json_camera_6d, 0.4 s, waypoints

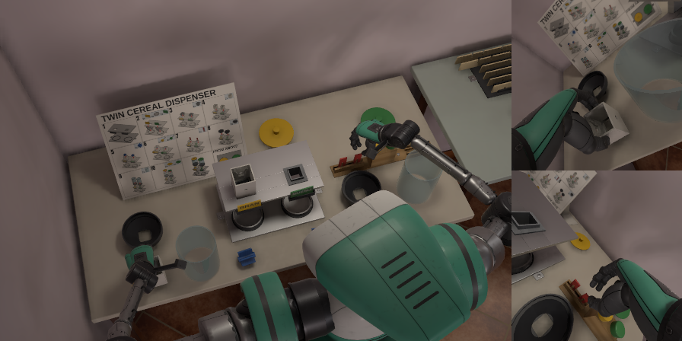R 318 -66 1826, -4 49 87, -62 -70 37, 15, tips 15 32 124, 24 61 125, 7 62 125, -10 40 66, -21 39 59. L -297 277 1719, 1 51 86, 30 82 -49, 54, tips 15 -12 124, 23 -82 125, 7 -82 125, -10 -41 58, -22 -41 53. Base. Camera 2464, -2 -50 -86
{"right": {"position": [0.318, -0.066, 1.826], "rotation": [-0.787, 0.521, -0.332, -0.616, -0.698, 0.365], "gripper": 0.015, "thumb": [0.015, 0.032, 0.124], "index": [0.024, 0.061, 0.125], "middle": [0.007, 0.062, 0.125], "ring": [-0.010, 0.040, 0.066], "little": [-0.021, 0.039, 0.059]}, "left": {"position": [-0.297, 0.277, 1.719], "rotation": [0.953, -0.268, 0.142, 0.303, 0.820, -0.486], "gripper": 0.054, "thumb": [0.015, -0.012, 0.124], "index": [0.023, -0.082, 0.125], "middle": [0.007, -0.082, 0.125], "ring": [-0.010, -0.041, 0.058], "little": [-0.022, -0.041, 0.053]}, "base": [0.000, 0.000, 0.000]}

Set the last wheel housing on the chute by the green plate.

{"right": {"position": [0.318, -0.066, 1.826], "rotation": [-0.787, 0.520, -0.332, -0.616, -0.698, 0.365], "gripper": 0.015, "thumb": [0.015, 0.032, 0.124], "index": [0.024, 0.061, 0.125], "middle": [0.007, 0.062, 0.125], "ring": [-0.010, 0.040, 0.066], "little": [-0.021, 0.039, 0.059]}, "left": {"position": [-0.290, 0.230, 1.650], "rotation": [0.972, -0.209, 0.108, 0.235, 0.837, -0.493], "gripper": 0.040, "thumb": [0.016, -0.037, 0.120], "index": [0.022, -0.069, 0.124], "middle": [0.006, -0.069, 0.122], "ring": [-0.010, -0.042, 0.056], "little": [-0.021, -0.041, 0.052]}, "base": [0.000, 0.000, 0.000]}
